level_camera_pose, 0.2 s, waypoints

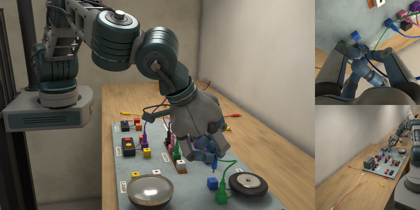R 128 284 541, 48 83 26, 74 -55 39, 0, tips 0 -20 157, 10 0 157, 0 -23 109, -10 0 157. Base. Camera 1247, 0 32 95, 100 -1 0
R532571385548583526574445539000t500500500i500500500m500500500r500500500 B500500500

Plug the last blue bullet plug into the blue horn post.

R532573385548584526574445539000i497500499r502500499
